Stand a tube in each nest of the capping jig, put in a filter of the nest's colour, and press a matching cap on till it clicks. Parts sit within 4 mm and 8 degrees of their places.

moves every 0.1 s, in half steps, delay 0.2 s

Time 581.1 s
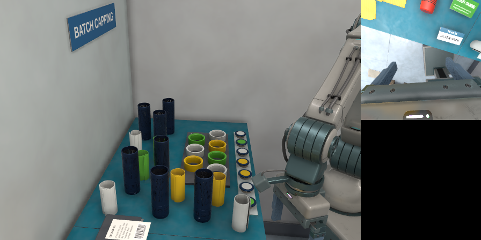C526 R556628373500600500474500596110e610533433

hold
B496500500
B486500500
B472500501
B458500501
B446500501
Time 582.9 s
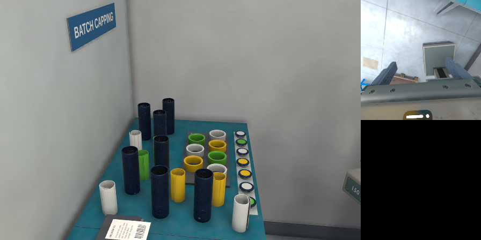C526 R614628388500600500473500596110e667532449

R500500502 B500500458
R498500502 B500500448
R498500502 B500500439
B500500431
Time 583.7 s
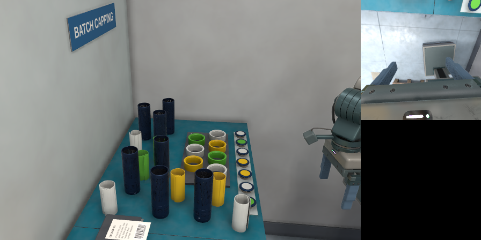C526 R593628415500600500500500600110e662533457

B500500412
B500500414
B500500418
R500498500 B500500423
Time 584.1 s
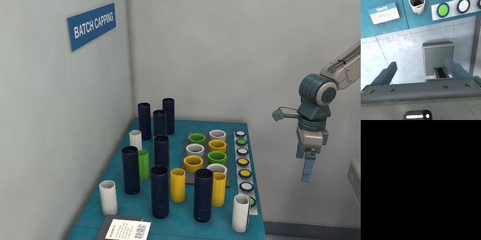C526 R583628441500600500524500597110e659532466

B500500429
B500500437
B500500446
R500500498 B500500457
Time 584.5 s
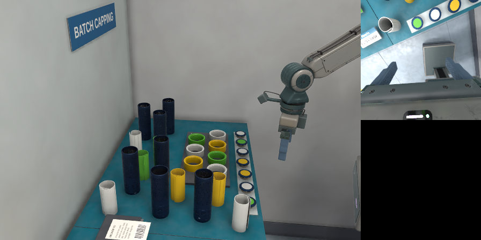C526 R579628466500600500544500590110e659532474

B500500468
B500500480
R500500498
B506500503
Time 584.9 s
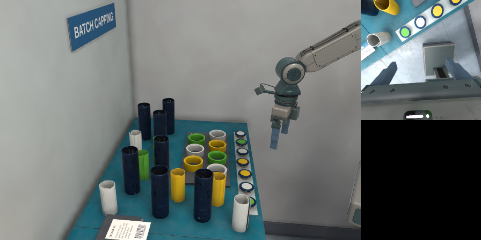C526 R579628479500600500554500584110e660533479

B517500515
B530500526
R498502500 B542501536
B552502544
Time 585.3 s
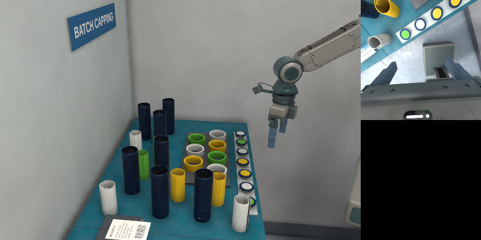C526 R576628480499600500553500585110e658533481

B561503551
B567503555
B570503556
B571504558
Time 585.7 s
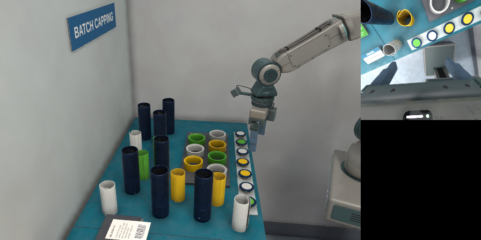C526 R560628476500600500543500590110e640532486

R500500498 B569504557
B566503554
B559503546
B551502541
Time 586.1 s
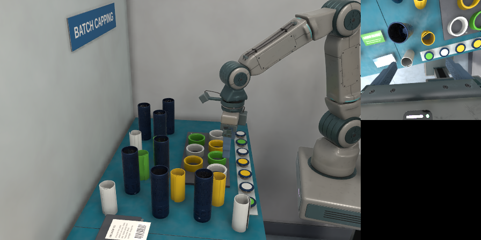C526 R537628467500600500528500596110e614532490

B540502534
B529501522
R500498502 B516501512
hold
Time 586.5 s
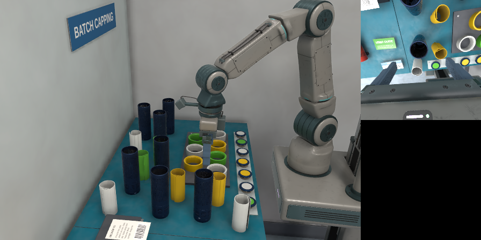C526 R520628458500600500517500599110e594533490

hold
R502500502
hold
hold
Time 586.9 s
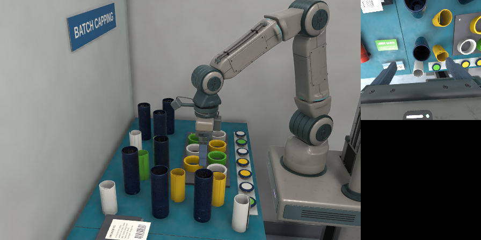C526 R517628457500600500515500599110e590533490

hold
R500494500 B500500500
R500490500
R502508502
R504532502
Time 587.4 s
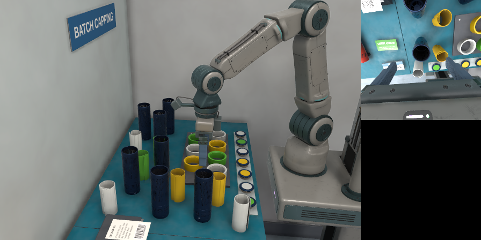C526 R516628457500600500515500599110e590532490

R504554502
R502558500500500500466
R502548500
R500532500
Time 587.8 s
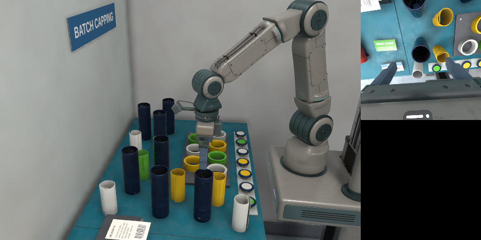C526 R517631457500600500515500599110e589533489

R500516500
hold
hold
hold
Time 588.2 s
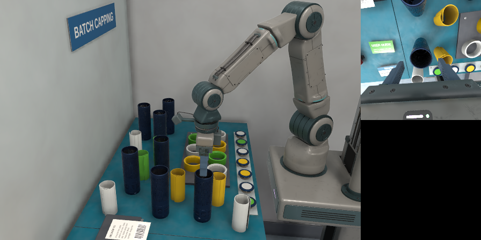C526 R517640457500600500515500599076e585534488

R500512502
R500526502
R500544500
R500552500
R500550500
